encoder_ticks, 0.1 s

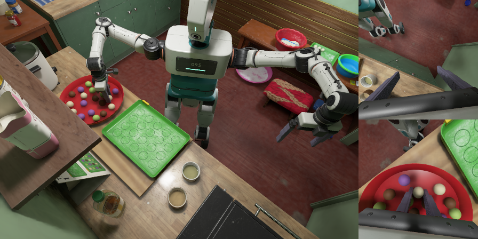R joints 79 114 -76 127 -84 91 -89, 239 -481 53, 0 0 -100, 98 22 0, 34. L joints 139 45 -131 59 119 -104 5, 499 441 271, 0 0 -100, 0 100 0, 128. Torso joints 366. Base. Camera 918 -14 989, -53 -4 -85, -12 99 4
2945,3348,1188,3494,1094,3080,1034,34,3630,2561,555,2719,3403,859,2108,128,366,0,0,2048

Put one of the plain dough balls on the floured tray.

2952,3345,1224,3490,1117,3116,1036,33,3631,2562,555,2719,3403,859,2108,128,366,0,0,2048
